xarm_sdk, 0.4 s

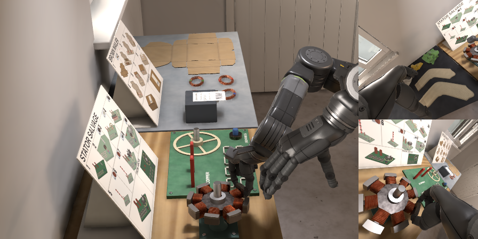R 590 -97 103, 0 0 -100, 47 -88 0, 18, tips 15 24 124, 15 70 125, 6 45 63, -10 42 56, -22 42 51. L 528 283 360, -1 0 -100, -100 0 1, 96, tips 15 12 123, 21 -106 124, 4 -106 125, -13 -107 122, -28 -104 102. Base. Camera 723 1145 939, 1 -89 -45, -100 1 -5
right.set_servo_cartesian([590.3, -97.2, 102.7, 179.9, -0.1, 28.0])
right.set_gripper_position(158)
right.move_thumb(15.3, 24.3, 124.1)
right.move_index(15.3, 69.8, 125.3)
right.move_middle(6.1, 44.6, 62.9)
right.move_ring(-10.5, 42.3, 55.9)
right.move_little(-22.2, 42.3, 50.9)
left.set_servo_cartesian([527.9, 283.1, 359.7, 179.7, 0.0, -90.0])
left.set_gripper_position(850)
left.move_thumb(15.1, 12.0, 123.1)
left.move_index(21.1, -105.7, 124.2)
left.move_middle(4.0, -106.2, 125.3)
left.move_ring(-12.5, -106.9, 121.5)
left.move_little(-28.1, -104.4, 102.2)
base.move(0.0, 0.0, 0.0)

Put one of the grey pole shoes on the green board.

right.set_servo_cartesian([589.6, -99.6, 127.4, 179.9, 0.0, 28.0])
right.set_gripper_position(25)
right.move_thumb(16.3, 40.2, 120.3)
right.move_index(17.3, 53.9, 121.5)
right.move_middle(6.1, 44.6, 62.8)
right.move_ring(-10.2, 42.2, 56.1)
right.move_little(-21.8, 42.3, 50.7)
left.set_servo_cartesian([527.3, 283.4, 359.9, 179.7, 0.0, -90.0])
base.move(-0.1, 0.0, 0.0)
